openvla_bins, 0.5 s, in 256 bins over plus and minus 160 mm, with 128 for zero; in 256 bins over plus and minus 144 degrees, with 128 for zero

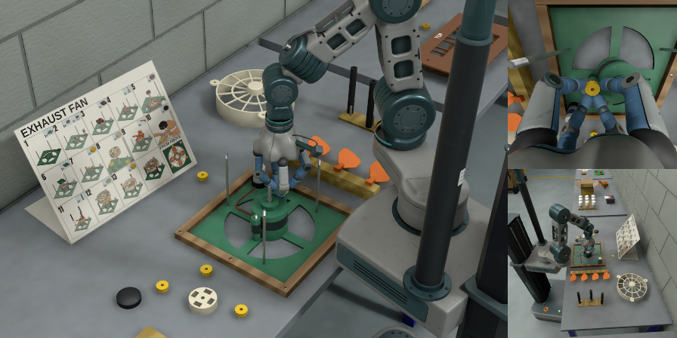R 55 32 1772, 1 78 63, -99 10 -11, 22, tips 0 -29 156, 30 0 156, 0 12 158, -11 0 158. Base. Camera 2024, 0 -78 -63

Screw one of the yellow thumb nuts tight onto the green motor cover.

135 131 124 128 128 128 51 128 131 129 124 128 129 128 137 128 119 128 128 128 128 128
